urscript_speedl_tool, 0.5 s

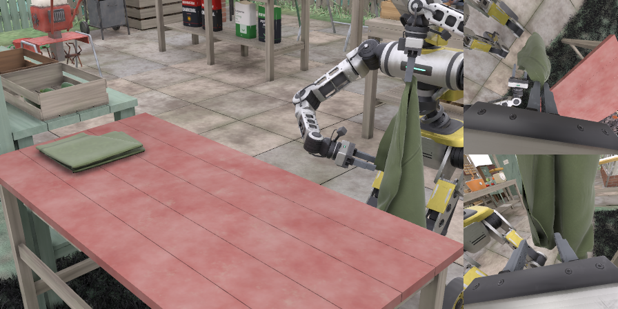R 449 821 1758, 92 27 -29, -30 0 -95, 53. L 514 498 1668, -11 99 -9, -32 -12 -94, 5. Base. Camera 1609, -1 40 92, 100 3 0

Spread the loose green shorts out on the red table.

speedl(in_tool([0.000, -0.004, 0.054, 0.00, 0.00, 0.00]), a=5) # right
rq_move(138) # right
speedl(in_tool([0.000, 0.000, 0.000, 0.00, 0.00, 0.00]), a=5) # left
rq_move(255) # left
set_base([0.000, 0.000, 0.000])
